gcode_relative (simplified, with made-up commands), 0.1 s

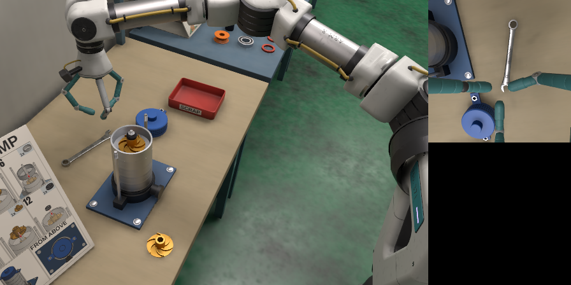R 739 -221 860, -9 9 -99, 70 -70 -13, 28, tips 0 -20 167, 18 10 168, -18 10 168. Base. Camera 328 430 1573, 12 -69 -71, -95 -29 12

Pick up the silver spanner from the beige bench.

G91 G1 X6.1 Y13.0 Z-6.7 A1.0 B0.0 C-10.1 S21.1
M100 (thumb) 0.0 4.5 -1.9
M100 (index) -4.4 -2.3 -1.6
M100 (middle) 4.3 -2.1 -1.7
